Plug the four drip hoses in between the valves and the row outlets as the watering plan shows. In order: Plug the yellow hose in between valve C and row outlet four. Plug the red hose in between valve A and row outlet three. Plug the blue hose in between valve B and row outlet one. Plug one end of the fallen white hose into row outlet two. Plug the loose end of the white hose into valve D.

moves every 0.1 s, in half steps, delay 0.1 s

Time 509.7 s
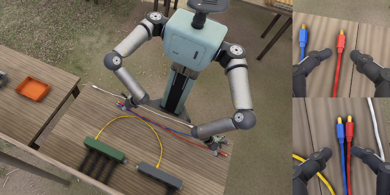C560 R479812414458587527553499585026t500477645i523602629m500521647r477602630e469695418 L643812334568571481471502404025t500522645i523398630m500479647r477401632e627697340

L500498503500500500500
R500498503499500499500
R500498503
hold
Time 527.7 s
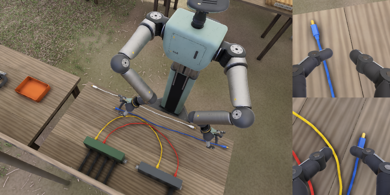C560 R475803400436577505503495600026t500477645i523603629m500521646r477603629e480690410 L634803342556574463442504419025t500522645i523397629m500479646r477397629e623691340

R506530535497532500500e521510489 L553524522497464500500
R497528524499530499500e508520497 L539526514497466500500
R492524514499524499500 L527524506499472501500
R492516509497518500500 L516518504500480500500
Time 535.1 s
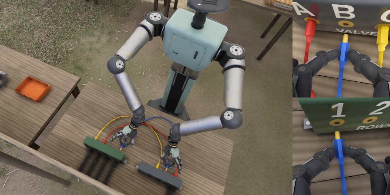C560 R481810341459576450413485547009t500483645i523577646m500510646r477577645e473699415 L555810309492579439407516533010t500518644i523423646m500490646r477423645e613699342

hold
hold
R496500496508500497500e501510501 L498502493507502498500
R491502489514502494500e499518504 L498504485513502498500e507506501
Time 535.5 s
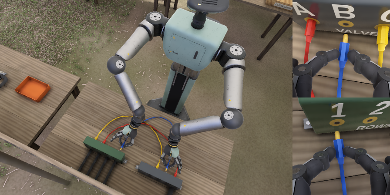C560 R481810341459576450413485547009t500483645i523577646m500510646r477577645e473699415 L555810309492579439407516533010t500518644i523423646m500490646r477423645e613699342

R490504488513502495500e503516500 L496502480511500497500e510512501
R491502489508502497500 L497502483507500498500e507514501
R494498489 L495498487e501510501
R495498490 L495496490e493504502
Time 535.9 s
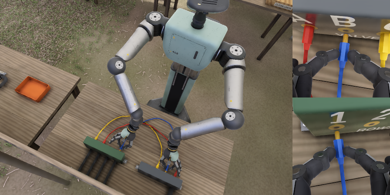C560 R479811338462582457413484547009t500483645i523577646m500510646r477577645e474701416 L554812305493583445407515534010t500518644i523423646m500490646r477423645e615700342

R498498493 L498496493e490500502
R497496494 L497496494e493502502
R497498497m500489495 Lt500488495m500517492r500499500
Rt500509497i500502499m500490496r500501499 L498498496t500486494i500499500m500520490
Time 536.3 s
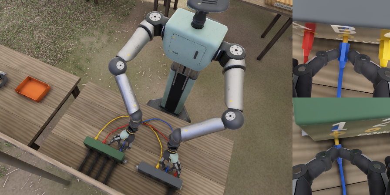C560 R478811336462582457413484547000t500488643i523577646m500501642r477577645e475702415 L553811303493583445407515535010t500518644i523423646m500490646r477423645e615700342

R499500499t500497502i500526483m500507504r500525484 L497498494t500482493m500525487
Rt500500502m500503504 Lt500480491m500528484
R499498501t500502501i500519487 Lt500478490m500532481
Rt500504501m500499501 L500498503500500500500t500477489i500500499m500534479
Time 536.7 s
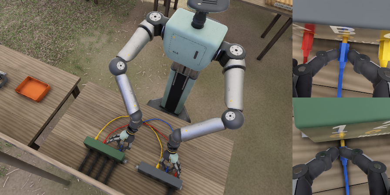C560 R478811335462582457413484547000t500487644i523596635m500505646r477596635e475702415 L553812303493583445407515535009t500517644i523422645m500490646r477422645e615700342

Rt500505500r500502498
Rt500505500
R501498501t500505498i500499501m500491496 L500498500
Rt500511494i500496503m500481490r500498502
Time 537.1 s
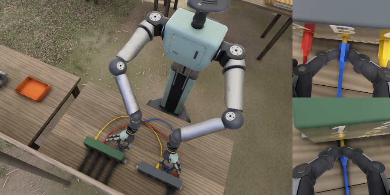C560 R478811335462582457413484547000t500491645i523603629m500506647r477601631e475702415 L553812303493584446407515535008t500517644i523422645m500491646r477422645e615700342

Rt500514492i500492506m500476487r500494505
Rt500508496i500494505m500487493r500491507 L497498497
Rt500501499i500494505m500496498r500492506 L495498493
Ri500493505r500496503 L494498489
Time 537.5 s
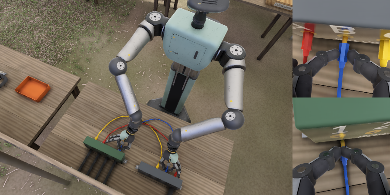C560 R478811335462582457413484547000t500492644i523596634m500504646r477595635e475702415 L553812303493584446408515535008t500517644i523422644m500491646r477422645e615700342

Ri500495503m500496498r500500499 L494498486
Rt500502499i500499501r500502498 L494496486
Ri500499501
Ri500499500r500498501
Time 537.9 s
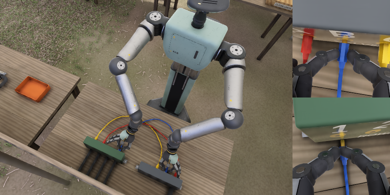C560 R478811335462582457413484547000t500490645i523591638m500505647r477591638e475702415 L553812302493584446408515535008t500517644i523422644m500491646r477422645e614700342

Ri500502498r500498502
Ri500502499r500498501 Lt500479490i500501501m500531482
Ri500501500 L497498494t500490496m500515493
Rr500501499 L498498496t500501500i500500499m500501500
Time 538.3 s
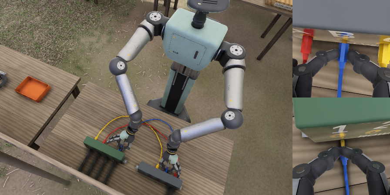C560 R478811335462582457413484547000t500490645i523592637m500505647r477591638e475702415 L553812302493584446408515535008t500517644i523422645m500490646r477422645e614700342

Rt500502499i500503498r500501500 Li500500499m500499500
L499498499t500501500
R500498503m500497498 L503498508t500501500
Rr500502499 L508498518500504500500t500502500m500499499r500498499
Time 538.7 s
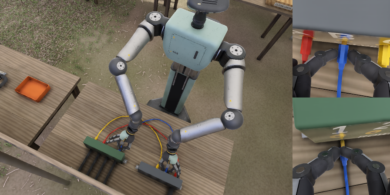C560 R478811335462582457413484547000t500490645i523594637m500505646r477592638e475702415 L552812302493584446407515535013t500518644i523422644m500488646r477422645e614700342

Rr500503498 L511500526i500498500
Rr500504497 L508502527500504500500
L505502518
L503500508i500493496m500497500r500492496
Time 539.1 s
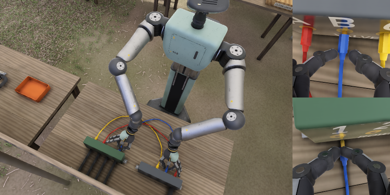C560 R478811335462582457413484547000t500490644i523595636m500505646r477594636e475702415 L554812306492584446408515537015t500520644i523420644m500487646r477421644e616700341

Lt500500501i500485492m500496501r500486492
Lt500499501i500484490m500496501r500486492
Lt500501501i500484489m500499501r500483488
L500498500t500498500m500503500
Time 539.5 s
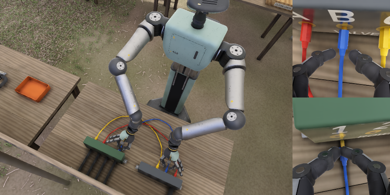C560 R478811335462582457413484547000t500490644i523595636m500505646r477596635e475702415 L554812307492584446408515537019t500520645i523406636m500484646r477409638e616700341

L500500500t500495500m500504500
Lm500505500r500498498
Lt500496500m500504500
Lt500495500m500505500
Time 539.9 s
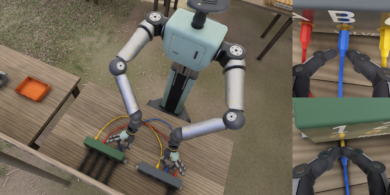C560 R478811335462582457413484547000t500490644i523595636m500505646r477596635e475702415 L554813306492584446408515537012t500517645i523399631m500487646r477398630e616700341

Lm500505500
L497498497t500498500m500505500
L494496486t500489496i500499499m500517492r500498498
L488490475t500474485i500502501m500538472r500501501
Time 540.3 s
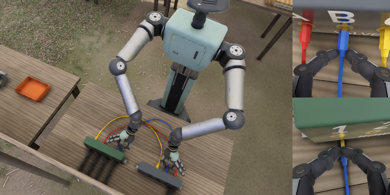C560 R478811335462582457413484547000t500490644i523595636m500505646r477596635e475702415 L554813306492584446408515537006t500514645i523399631m500490647r477400632e616700342

L480484465t500460471i500505504m500552448r500504503
L478480456496500502500t500459469i500506505m500552445r500506505
L475480447i500505504m500552447r500507505
L477482451t500461471i500504502r500507505
